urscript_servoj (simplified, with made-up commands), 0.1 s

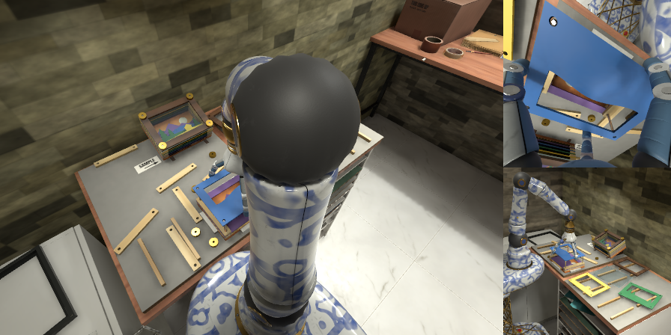R joints -16 1 -42 131 1 49 -117, 332 -129 102, -1 2 -100, 0 100 2, 142, tips 0 -90 141, 80 45 141, -81 46 139. Torso joints 544. Base. Camera 0 103 663, 50 -40 -77, -63 -78 0
servoj([-0.2731, 0.0108, -0.7302, 2.2875, 0.0260, 0.8637, -2.0438])
rq_move(0)
set_thumb([0.000, -0.090, 0.141])
set_index([0.080, 0.045, 0.141])
set_middle([-0.081, 0.046, 0.139])
set_torso([0.544])
set_base([0.000, 0.000, 0.0000])

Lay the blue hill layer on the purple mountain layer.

servoj([-0.2605, 0.0587, -0.7313, 2.3145, 0.0715, 0.8022, -2.0900])
set_thumb([0.000, -0.088, 0.142])
set_index([0.068, 0.042, 0.145])
set_middle([-0.069, 0.043, 0.144])
set_base([0.000, 0.000, -0.0001])
